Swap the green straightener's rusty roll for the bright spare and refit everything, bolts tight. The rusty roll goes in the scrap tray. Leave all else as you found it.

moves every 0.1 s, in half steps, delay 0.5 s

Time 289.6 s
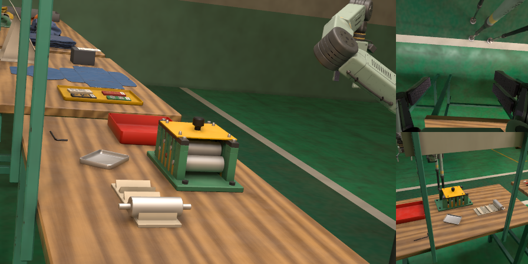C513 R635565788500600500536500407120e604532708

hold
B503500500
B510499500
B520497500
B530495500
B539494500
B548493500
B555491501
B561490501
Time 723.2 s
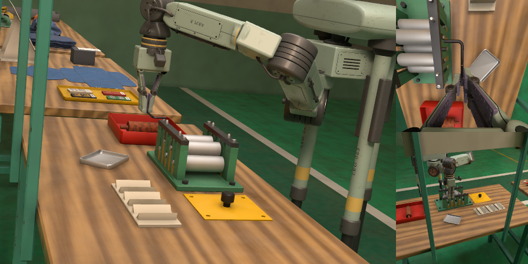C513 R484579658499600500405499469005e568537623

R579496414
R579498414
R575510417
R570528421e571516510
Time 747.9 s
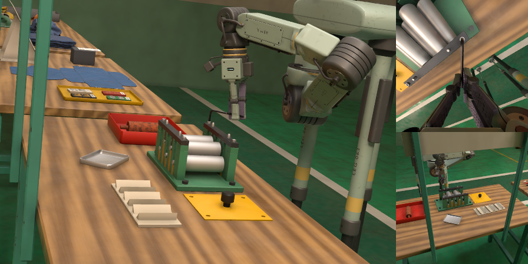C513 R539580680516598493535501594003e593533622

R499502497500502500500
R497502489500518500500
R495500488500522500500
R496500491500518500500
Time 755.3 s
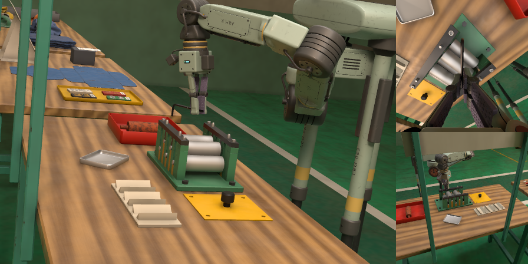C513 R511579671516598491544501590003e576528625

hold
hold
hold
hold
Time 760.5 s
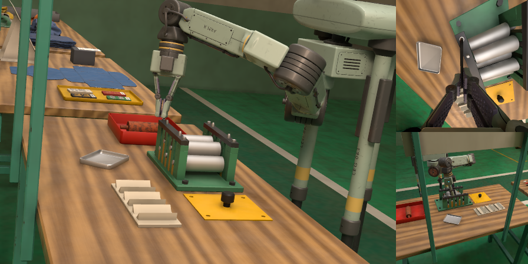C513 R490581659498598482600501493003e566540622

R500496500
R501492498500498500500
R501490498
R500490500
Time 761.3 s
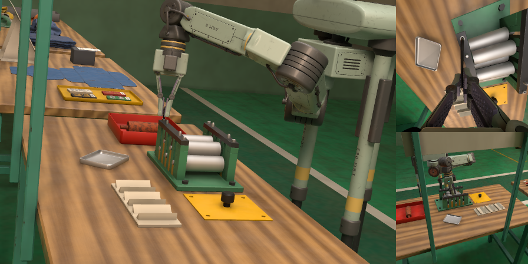C513 R492579658499598482600501500003e567538622

R500500500
hold
hold
hold
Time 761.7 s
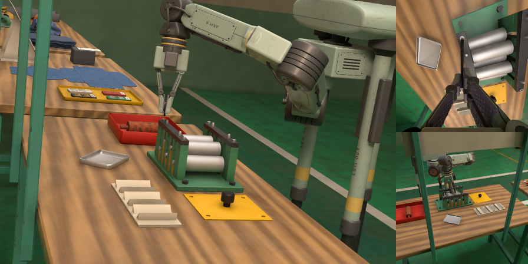C513 R492578658499598482600501500003e567538623

B500498500
B501493500
B502486500
B503478500
B503471500
B504466500
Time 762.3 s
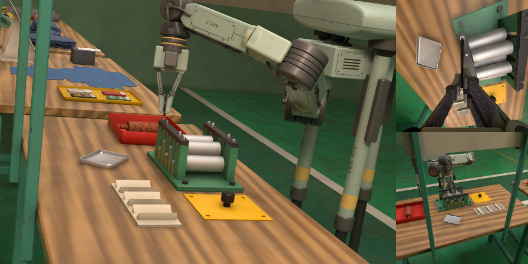C513 R492578659499598482600501500003e567538623

B505462500
B505460499
B505460499
B504461500
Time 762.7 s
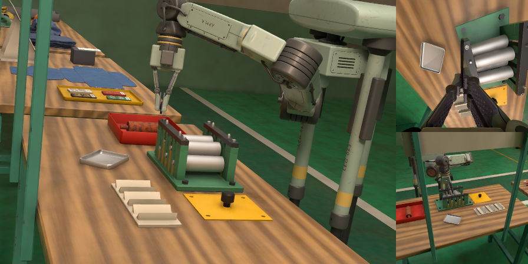C513 R488578666499598482600501500003e563538630

B504464500
B504470500
B503475500
B502482500
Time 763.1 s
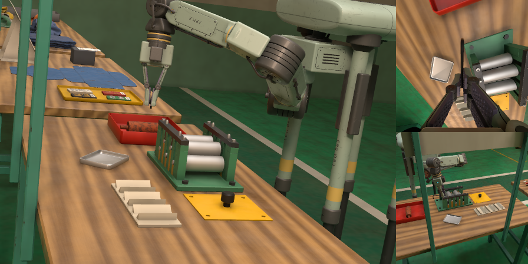C513 R479578681499598481600501500003e555538645

B501490500
hold
hold
hold
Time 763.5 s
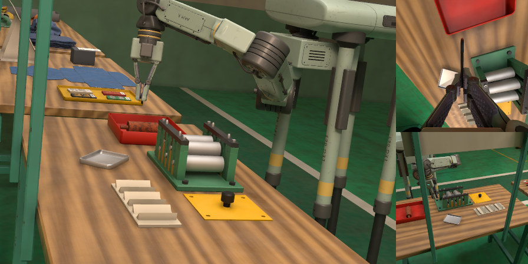C513 R473578693499598481600501500003e548538657

hold
hold
hold
R491504504502482501500
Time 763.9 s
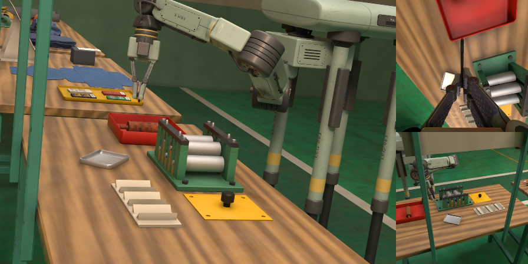C513 R472578695499598481600501500003e547538659

R480508507502462501500
R472512509502452501500
R471514510502448504500
R472512509502446504500
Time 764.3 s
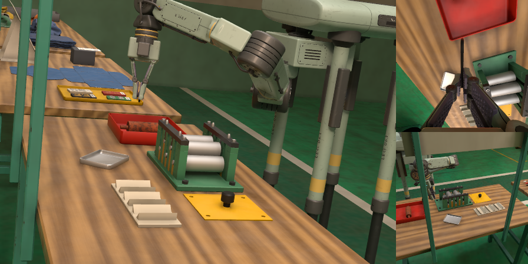C513 R472578695499598481600501500003e547538659

R472512509502446504500
R472512511502448504500
R472514511502448504500
R472512509501448505500
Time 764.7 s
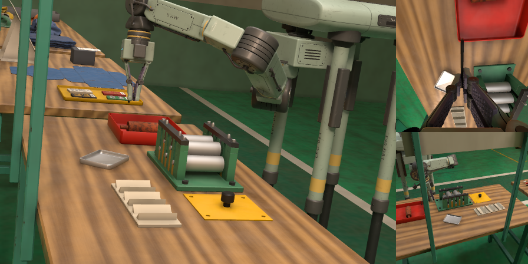C513 R467580697503599483595502531003e542535662

R472512509501448505500
R472512509500446504500
R471512510500446504500
R471512510500448504500
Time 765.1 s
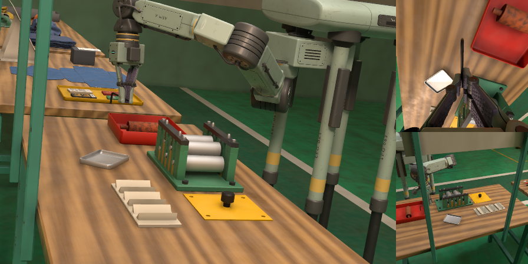C513 R461583699507599487576503565003e536534665

R471512510500448504500e475514506
R472512509500448504500e471528501
R472514509500448504500
R472514509498448503500
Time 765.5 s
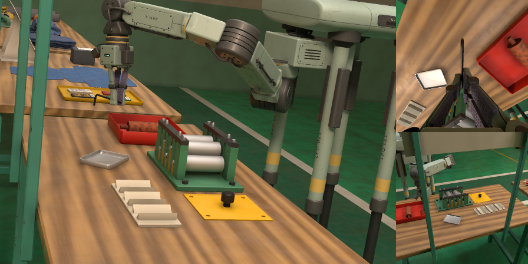C513 R455585701509599490545505589003e531533668

R472512509498448503500
R471512510498448503500
R472512509498448503500
R472512509497448505500
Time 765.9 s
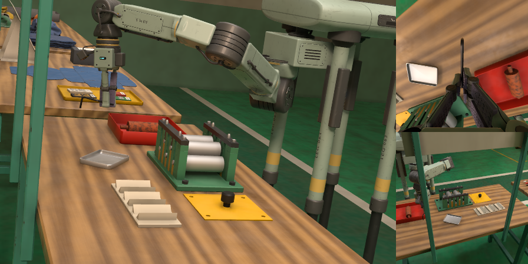C513 R449588703509599494508506600003e525536669

R472512509497446505500
R473512510496448502500e476508513
R471512510496446502500e471524510
R471512510497448501500e471522513
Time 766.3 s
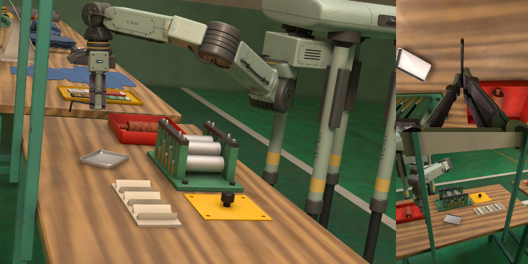C513 R443591705510599496470507595003e520535673

R472512509497448501500e474512517
R472512509496446502500
R472514509495448501500
R472512509496448500500
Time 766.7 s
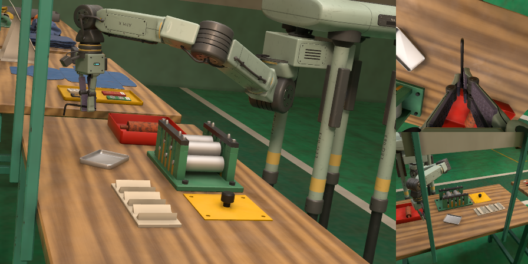C513 R436593706509600497436508576003e515537676

R472512509497448501500
R472512509497448501500
R471512510496448500500
R471512510496448500500
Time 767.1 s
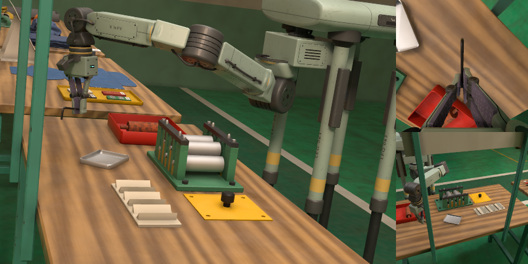C513 R430596708510599498412510546003e510539680

R472512511496448500500
R473514510497448498500
R472514509497446498500
R472514509497446498500
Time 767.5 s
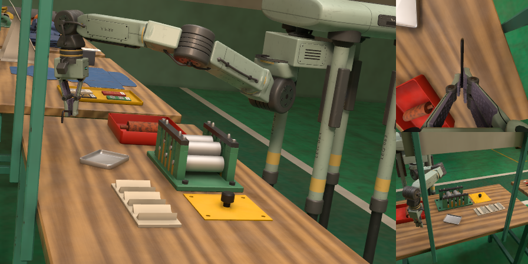C513 R424599710511599499401511509003e504540685

R472512509498448499500
R473516510498452499500
R476524509499458497500
R485532505500474496500
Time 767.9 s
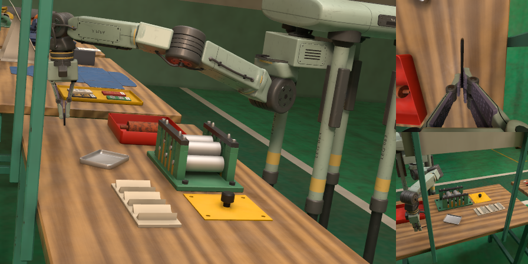C513 R418602712513599501405512471003e499543691

R495536501503490495500
R500534500507498492500
R502530501508500491500
R502520501506500494500
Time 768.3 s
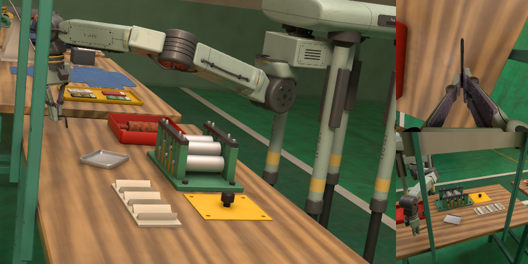C513 R413605714514599505422514439003e494546697

R500508500502500497510
R500498500500500500509
R500498500
hold
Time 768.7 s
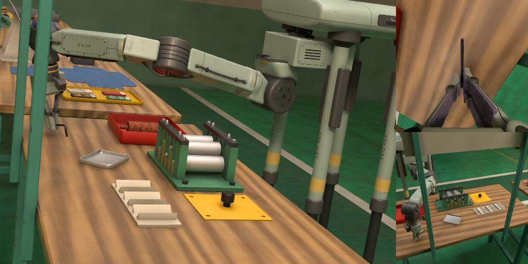C513 R412612714519598509426520436003e491552699

hold
hold
hold
hold
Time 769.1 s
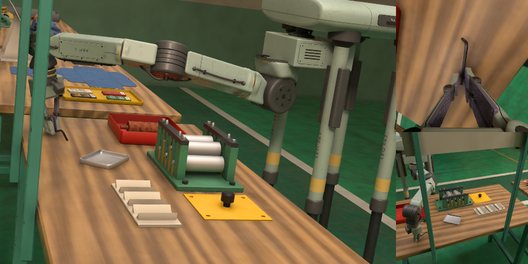C513 R412613715520598510426522437015e490553699

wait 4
R500484500
R501468498500500500537
R514458488500502500500
R531462472500504500500e531462467
R551466449499504502500e553454438
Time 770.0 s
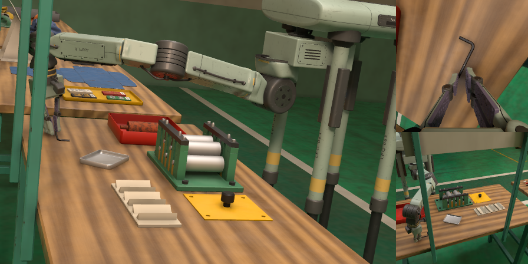C513 R412613714520598510426522437015e490553699

R571468431498506503500
R583468419498508503500
R587468417500508504500
R587468417501508503500e594470428
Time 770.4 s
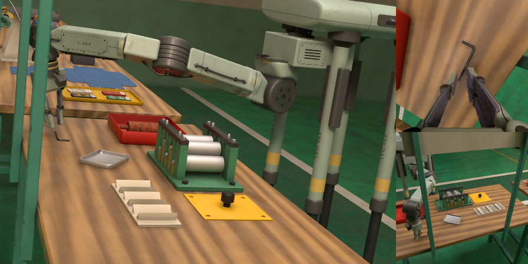C513 R415606712519598510425521438028e493548696

R588468415499508502500e594486432
R588468415499508502500e593490441
R587468417498508503500e592504443
R587468417498508503500e592504450
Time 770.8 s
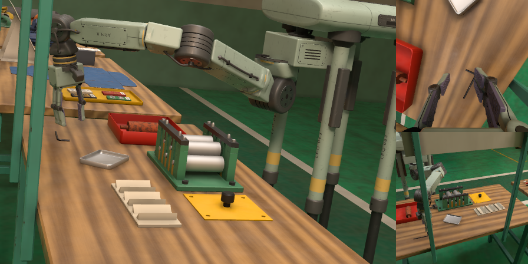C513 R431599696516598507421518441052e511538680

R585468416499508502500e592496462
R585468416499508502500
R586468418498508503500
R586470418500508504500
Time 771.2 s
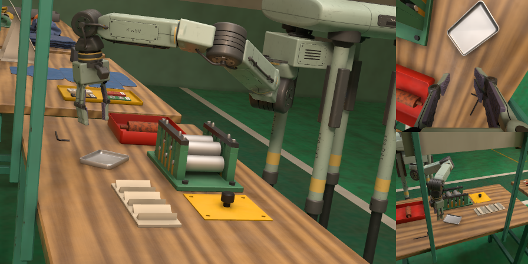C513 R450593679514599505417515445052e531536666

R587472417501508503500
R588476415499508502500
R588482415498508503500
R588490415498508503500
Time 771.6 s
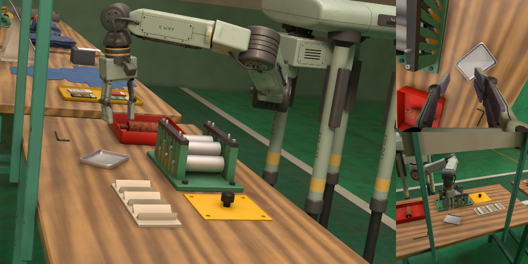C513 R468586662511599503414511450052e551534660

R588496415498508503500
R587500417498508503500
R587502417500508504500
R588512415500508504500
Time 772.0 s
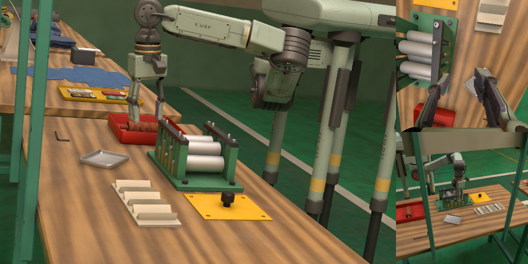C513 R486581644508600502411508455052e569533658

R584526417498508503500e552534498
R578544423498508503500e548538498
R575560428499508502500e544532501
R570568433499506502500e538528502
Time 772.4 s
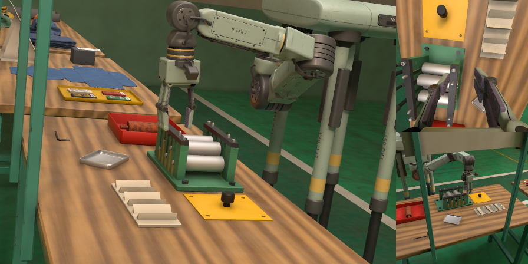C513 R505580626505600501408505461052e584535659

R565568438498506503500
R549554452
R536538468499504502500
R517520482
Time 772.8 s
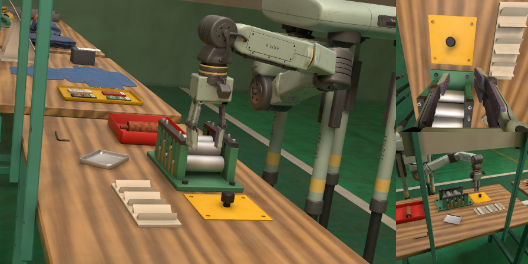C513 R522589610502600501406502466052e595542659

hold
hold
hold
R500500500
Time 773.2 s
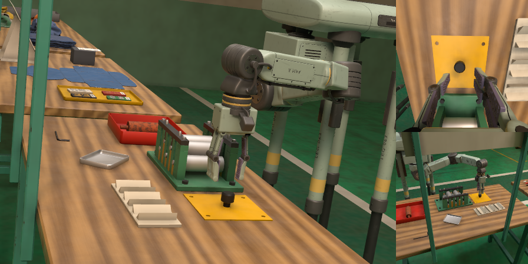C513 R533600599500600501405500470052e600549659

hold
hold
R500514500
R500528500
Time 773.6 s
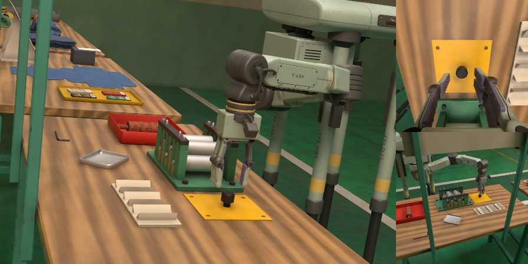C513 R534601598500600500405500470052e600549658

R500534500
R500534500
R500530500
R500526500
R500516500
hold
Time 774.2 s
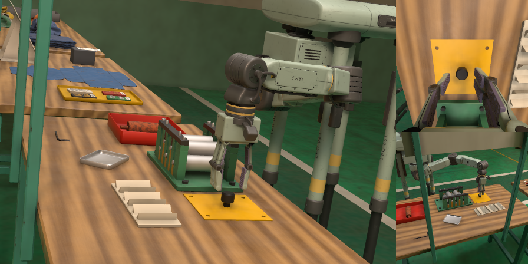C513 R534605598500600500405500470052e601551658

hold
R500500500500500500460
R500500500500500500460
R500500500500500500460
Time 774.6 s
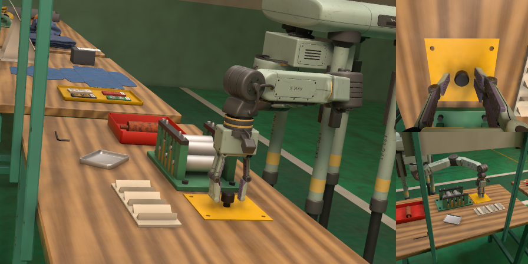C513 R534611598500600500405500470052e602554658

R500500500500500500460
R500500500500500500461
hold
hold
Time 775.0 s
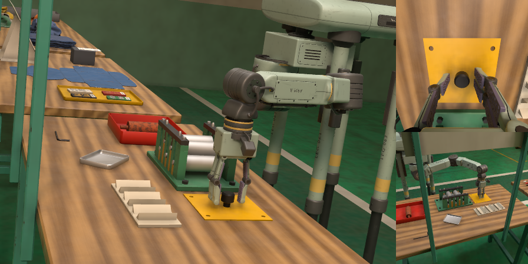C513 R534611598500600500405500470049e602554658

hold
hold
hold
hold
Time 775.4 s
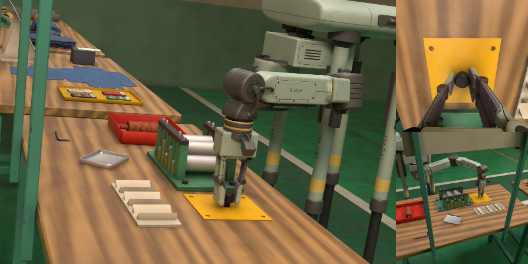C513 R534611598500600500405500470029e602554658

hold
hold
R503500499
hold
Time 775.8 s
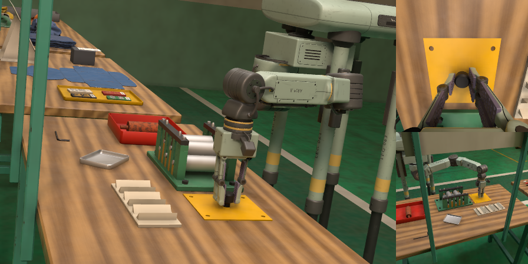C513 R534611598500600500405500470028e602554658

hold
R500500500
R500496500
R500474500
R500446500
R499426502
R497418505
R493414516
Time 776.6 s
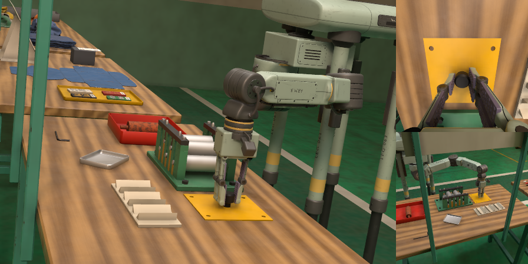C513 R534611598500600500405500470028e602554658

R489410533
R484414554
R477426570
R472450586e513474517
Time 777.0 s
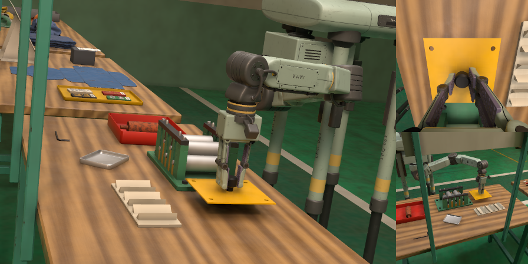C513 R534598599500600500405500470028e600547659

R469474598e518498509
R467492602e518512501
R466500603e512506503
R467504602
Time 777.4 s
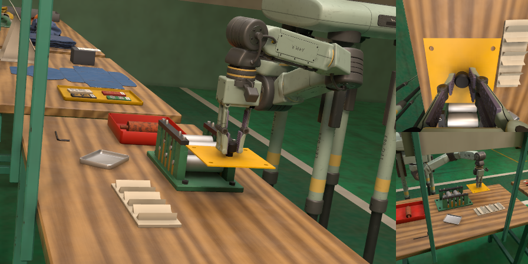C513 R530580609500600500405500470028e601538663

R466506603
R466504603e497500498
R469504598e491508492
R475504578e487514487
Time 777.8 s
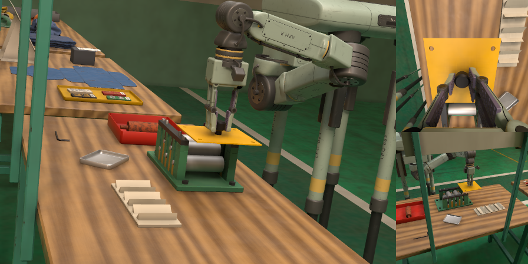C513 R524577630500600499405500470028e604538664

R482502554e487508490
R490500529e492506493
R497500510e497502498
hold
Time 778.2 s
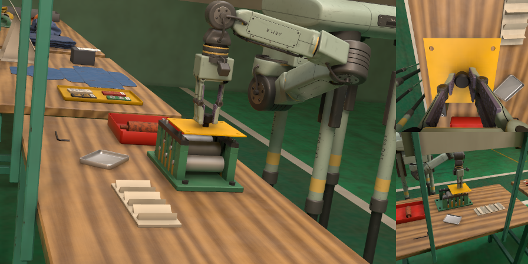C513 R517578651500600499405500470028e604537665

R500500500
hold
hold
hold
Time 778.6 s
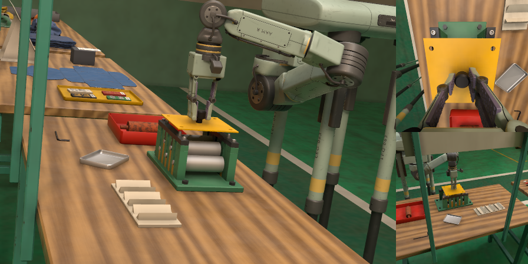C513 R514578659500600500405500470028e602538663

R500506500
R499512502
R499514502
R499512502
R500512500
R500512500
